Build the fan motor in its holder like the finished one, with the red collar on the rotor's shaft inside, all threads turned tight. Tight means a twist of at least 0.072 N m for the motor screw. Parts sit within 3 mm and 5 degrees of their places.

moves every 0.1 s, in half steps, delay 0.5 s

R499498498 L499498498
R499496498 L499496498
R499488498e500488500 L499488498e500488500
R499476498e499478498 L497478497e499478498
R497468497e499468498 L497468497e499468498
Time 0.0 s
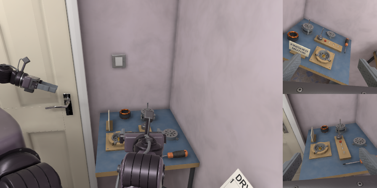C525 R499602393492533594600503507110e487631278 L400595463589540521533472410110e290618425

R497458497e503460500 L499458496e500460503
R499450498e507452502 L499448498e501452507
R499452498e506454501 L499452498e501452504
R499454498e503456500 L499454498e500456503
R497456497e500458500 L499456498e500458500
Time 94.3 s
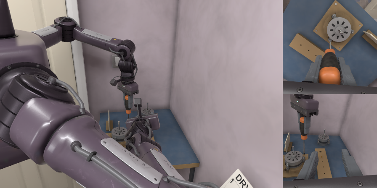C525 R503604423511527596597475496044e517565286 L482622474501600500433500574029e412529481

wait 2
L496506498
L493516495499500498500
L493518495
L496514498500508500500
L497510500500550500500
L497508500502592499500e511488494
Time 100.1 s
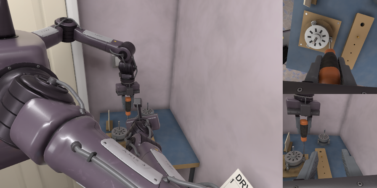C525 R504604423511527596597475496044e517565286 L482624475500600498590501543029e412531481

L497508500498444501500
L499508498500516500500
L497506497500582500500
L497504497500610500500e511482494
L497504497500616500500
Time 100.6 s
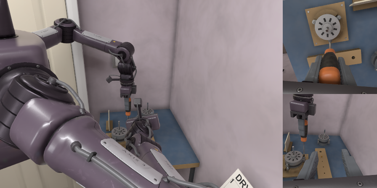C525 R504604423511527596597475496044e517565286 L482625475502600499501501600029e410532482

L499504498500618500500
L499502498500618500500
L496502498500618500500
L497502497500618500500
L497502497500618500500e511492494
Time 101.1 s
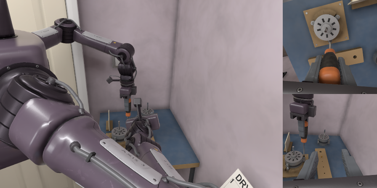C525 R503604423511527596597474496044e517565286 L482626475501600499528501596029e412530481

L496502498500618500500
L496502498500616500500e510504497
L499502498500616500500
L497502500498616501500e509504498
L496502498500618500500
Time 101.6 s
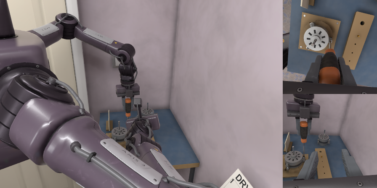C525 R503604423511527596597475496044e517565286 L482626475499600499599501517029e414525479

L496502498500616500500e506502498
L497502497500616500500e503508500
L497502500500616500500e503506500
L497502500500616500500e504502499
L496502498500616500500e501508502
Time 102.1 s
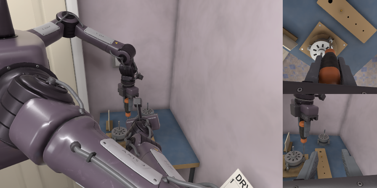C525 R504604423511527596597474496044e517565286 L482626475499600500559501419029e416524479

L496502498502616499500
L496502498500616500500
L499500498500604500500
L499494498500548500500
L499486498500482500500
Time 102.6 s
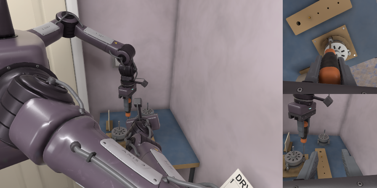C525 R504604423511527596597474496044e517565286 L482626475500600501453501412029e415524479

L497486500500430500500
L497492500500400500500
L497498500500390500500
L497498500500388500500
L497498500500388500500e504514502
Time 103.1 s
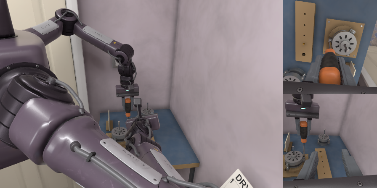C525 R504604423511527596597475496044e517565286 L482626475501600501402501480029e415521478

L497498500500388500500
L499498498500388500500
L499500498502388499500e504520502
L497498500502388499500e503508500
L496498498500388500500e506500498
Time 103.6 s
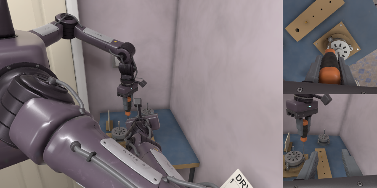C525 R503604423511527596597475496044e517565286 L482625475499600501454501411029e414527480

L496498498499386498500e506500498
L497498500499386498500e500500500
L496498498500388500500e506500498
L497498497500388500500
L497498497500388500500e500500500
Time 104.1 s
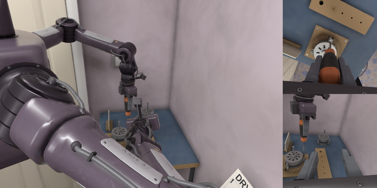C525 R504604423511527596597475496044e517565286 L482625475499600501556501417029e413530481

L497498500500388500500
L499496498499388498500e498504501
L496500498499388498500e500500500
L497498497500388500500
L497498497498388501500e504502499
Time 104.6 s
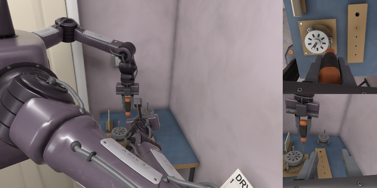C525 R504604423511527596597475496044e517565286 L482624475499600499599501511029e412531481

L499500498499386498500
L499500498500394500500e503508500
L496500498500436500500
L499498498500478500500
hold
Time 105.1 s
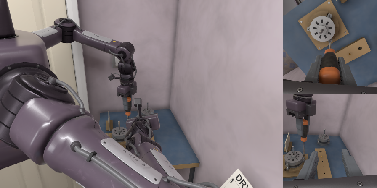C525 R503604423511527596597474496044e517565286 L482625475501600499537501593029e411531482

hold
L497502500
L497508500500508500500
L497508500502550499500
L497504497502594499500
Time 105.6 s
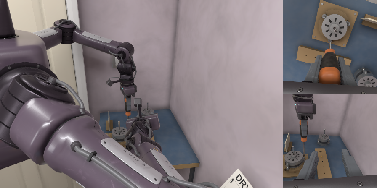C525 R503604423511527596597475496044e517565286 L482625475502600500466501594029e410532482

L499502498500614500500e512478493
L499502498500616500500
L499502498500616500500
L499502498500618500500
L497502497500618500500
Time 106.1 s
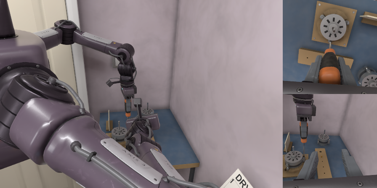C525 R504604423511527596597475496044e517565286 L482626475501600499482501598029e411532482

L497502497502616499500
L497502497500616500500
L499502498500618500500e510504497
L497502497500618500500e506510501
L496502498499616498500e504504499
